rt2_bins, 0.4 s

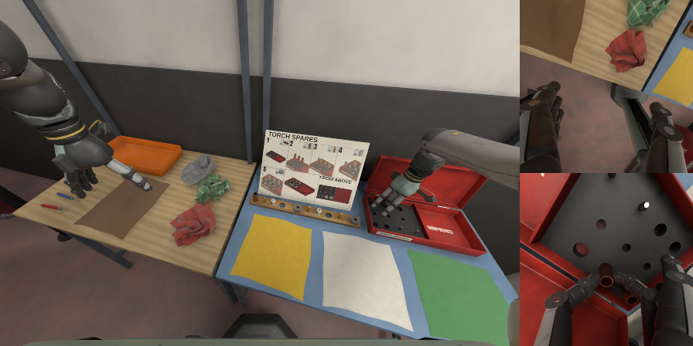R 570 -555 58, -1 3 -100, -52 86 3, 14, tips 0 -17 144, 23 83 143, 0 15 146, -23 83 143. L 421 363 335, 0 1 -100, 1 -100 -1, 126, tips 0 76 145, 23 -74 147, 0 -74 147, -23 -74 147. Base. Head 0 45. Camera 136 -1 668, 70 0 -71, 0 -100 0

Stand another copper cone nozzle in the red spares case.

0 129 128 128 128 128 128 223 128 120 130 128 128 128 128 141 133 128 128 128 128 128 128 128 128 128 0 128 128 128 128 128 128 128 128 128 128 128 128 128 128 128 128 128
